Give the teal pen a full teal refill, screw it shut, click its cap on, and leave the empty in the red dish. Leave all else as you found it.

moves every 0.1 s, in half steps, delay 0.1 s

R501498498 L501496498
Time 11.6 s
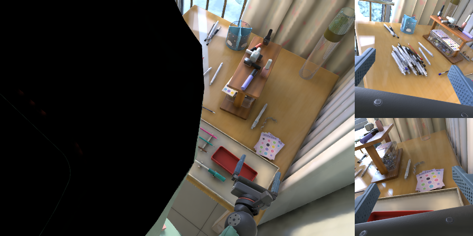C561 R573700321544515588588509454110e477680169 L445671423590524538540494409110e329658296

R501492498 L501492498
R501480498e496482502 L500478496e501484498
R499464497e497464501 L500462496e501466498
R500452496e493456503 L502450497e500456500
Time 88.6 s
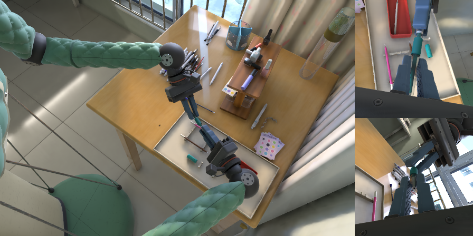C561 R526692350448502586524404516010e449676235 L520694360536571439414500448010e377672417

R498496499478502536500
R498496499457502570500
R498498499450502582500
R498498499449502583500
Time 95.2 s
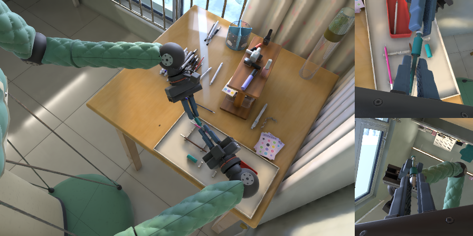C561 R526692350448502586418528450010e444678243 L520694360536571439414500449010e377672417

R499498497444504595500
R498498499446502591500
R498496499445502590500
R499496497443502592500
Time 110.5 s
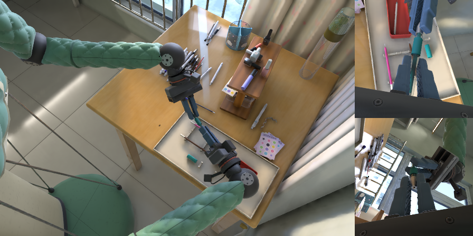C561 R526692350448502585454415474010e447677238 L520694360536571439414500449010e377672417

R499498497446504591500
R499498497445504593500
R499498497445502590500
R499498497446502589500
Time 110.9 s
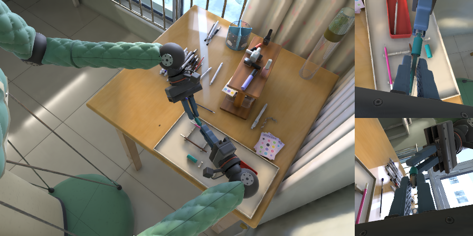C561 R526692350449502586522404515010e448677235 L520694360536571439414500449010e377672417

R499496497445502590500
R499496497445502590500
R499498497445502590500
R499498497446504591500
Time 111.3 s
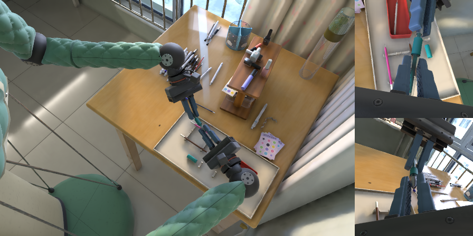C561 R526692350448503585579463549010e451676232 L520694360536571439414500449010e377672417

R499496497448504588500
R499496497445502590500
R499498497445502590500
R499498497445502593500
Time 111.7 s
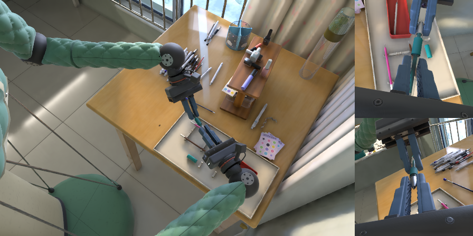C561 R526692350448503586578542546011e454674227 L520694360536571439414500449010e377672417

R499498497450502585500
R499496497468502553500
hold
hold
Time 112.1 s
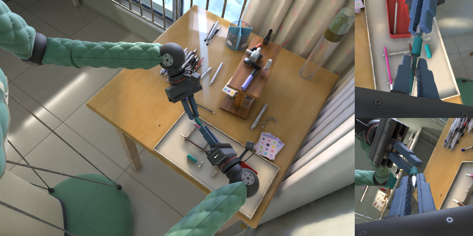C561 R526692350448502586554578531010e456673225 L520694360536571439414500449010e377672417

hold
R499498497499500502510
R499498497499500502508
hold
hold
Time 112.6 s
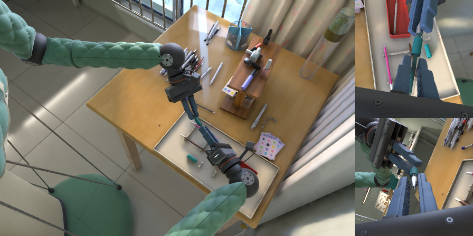C561 R526692350448502586554579530020e456673224 L520694360536571439414500449010e377672417

R501498494503500495512
R508496484507500488500
R514496469510500483500
R521496459515500476500
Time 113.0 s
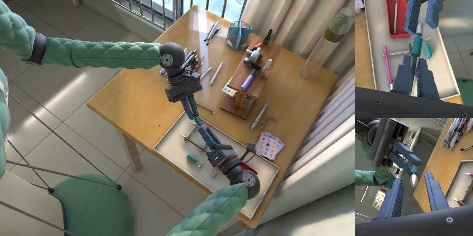C561 R528692346449502586560573534032e457672223 L520694360536571439414500449010e377672417

R520500456514496469500
R512506465509494466500
R503512476504490467500
R492518483498486468500
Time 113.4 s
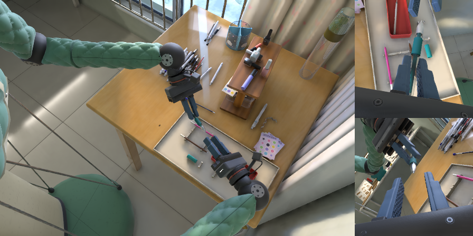C561 R531694339446509584573554542032e459671220 L520694360536571439414500449010e377672417

R487522490494486468500
R482522496493484470500
R479522499493482470500
R480522497491482469500
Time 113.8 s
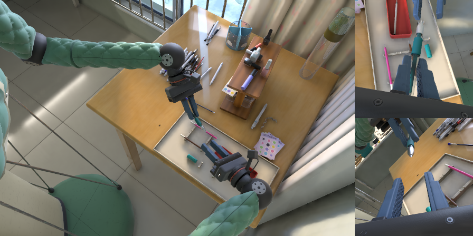C561 R528698338441524577578539548032e463668217 L520694360536571439414500449010e377672417

R480522497492482471500
R480522497493482472500
R482522498494482471500
R483522497494480471500
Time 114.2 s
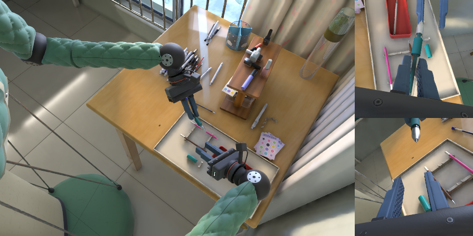C561 R524704337438541567578524557032e467666215 L520694360536571439414500449010e377672417

R483522497493480472500
R483520497493480472500
R482520498494478471500
R483520497495476474500
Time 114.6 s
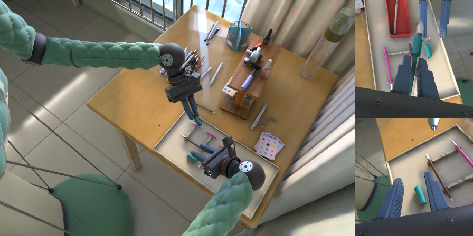C561 R521709337439558555572511569032e470664213 L520694360536571439414500449010e377672417

R486520496496478476500
R488516497497482477500
R489510498498486485500
hold
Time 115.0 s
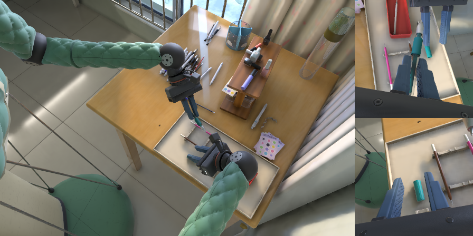C561 R518714336443569544562500579032e473663212 L520694360536571439414500449010e377672417

R498498499499498497500
hold
hold
R497510501
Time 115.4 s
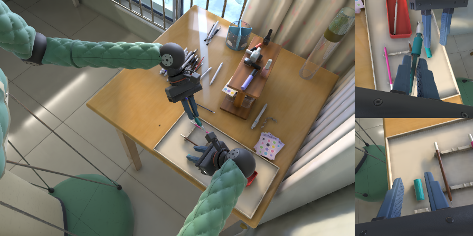C561 R518714336444571542560500580032e473662212 L520694360536571439414500449010e377672417

R497522501
R496532502
R497536501
R497532501
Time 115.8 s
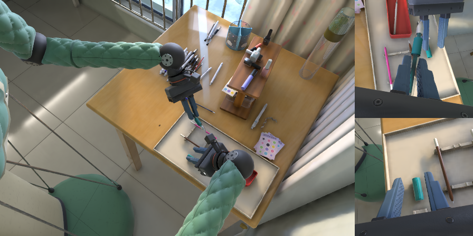C561 R517721337443571543560500580032e472664214 L520694360536571439414500449010e377672417

R498522499
R498516499
R498516499
hold
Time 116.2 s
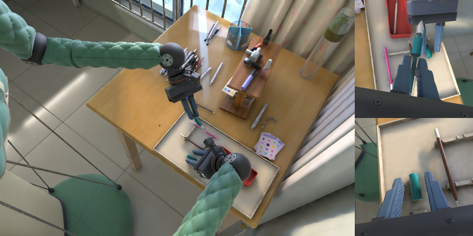C561 R517726337443571543560500580032e471664216 L520694360536571439414500449010e377672417

R500500500
R500498500500500500468
hold
hold
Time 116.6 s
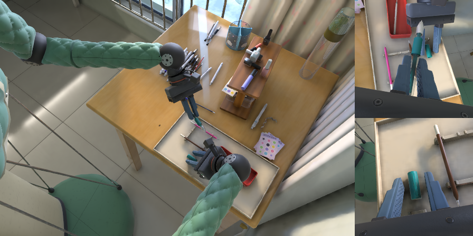C561 R518727337443571543560500580020e471664216 L520694360536571439414500449010e377672417

hold
hold
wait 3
R498482499
R499462497
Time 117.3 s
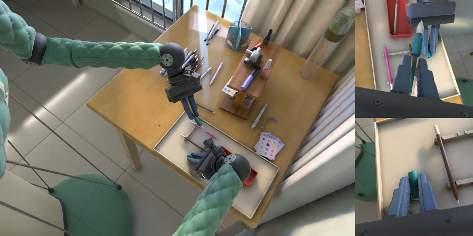C561 R518726337443571542560500580013e471664216 L520694360536571439414500449010e377672417

R507440497500504500500
R515424498500512500500
R530416497500522500500
R543416496498530499500
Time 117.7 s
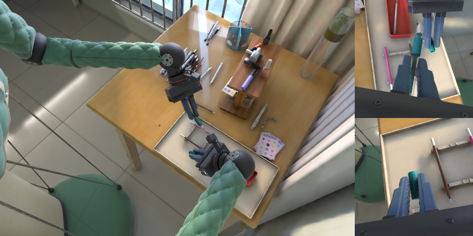C561 R521711336448571547567500574013e472662211 L520694360536571439414500449010e377672417

R550418495498534499500
R549424497499532497500e509488485
R535438505501526498500e509492494
R520452513500522500500
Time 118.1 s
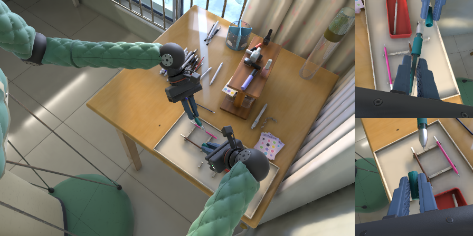C561 R531696336460572556581500558013e473660207 L520694360536571439414500449010e377672417

R502474520
R491488523500504500500
R491496515
R494498506
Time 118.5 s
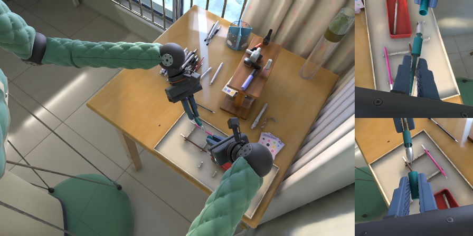C561 R532691340464572559586500552013e473661209 L520694360536571439414500449010e377672417

hold
hold
R491500511
R483500525
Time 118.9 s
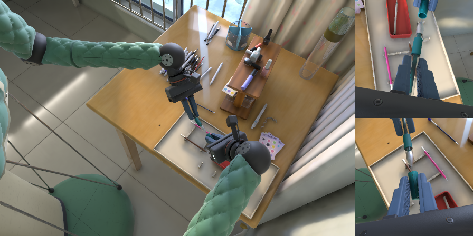C561 R531691341464572559586500552013e473662210 L520694360536571439414500449010e377672417

R477500533
R475498536
R478498531
R485498521
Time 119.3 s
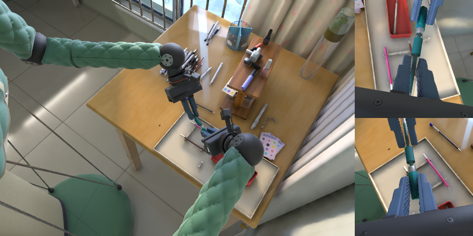C561 R526692349464572559586500552013e472663214 L520694360536571439414500449010e377672417

R488498516
R489498514
hold
hold
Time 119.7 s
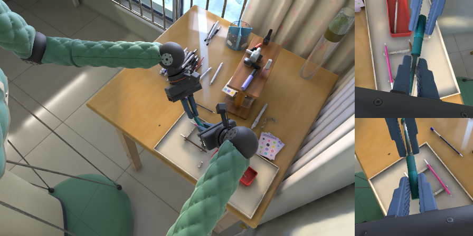C561 R525692351465573559586500551013e472664216 L519694361536571440414500449010e376672418

R494498501
R499498494
R501498491
R505498489
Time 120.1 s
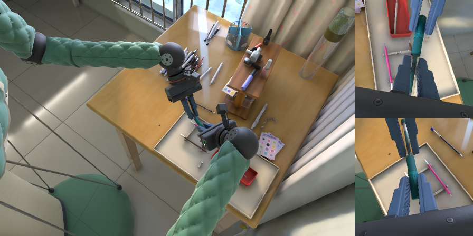C561 R526692350464572559586500551013e472664215 L520694360536571439414500449010e377672417

R504498490
hold
hold
R498498499498500499518
R497498501
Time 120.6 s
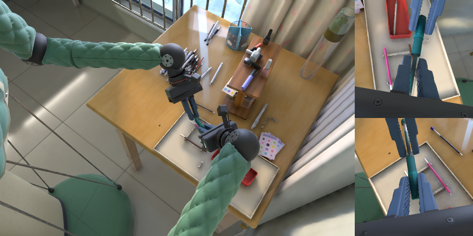C561 R526692349464572559586500551013e472664215 L520694360536571439414500449010e377672417

R497498501
R498494499
R504482493
R513468487 L499498497
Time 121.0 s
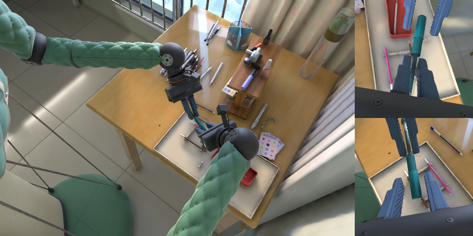C561 R526691350464573559586500552031e472663215 L520694360536571439414500449010e377672417

R535456484495500497500 L502504485500496500500
R561450488488500493500 L509512470500490500500
R583454495485500491500 L516522451500484500500
R596466500481500488500 L522532434500478500500
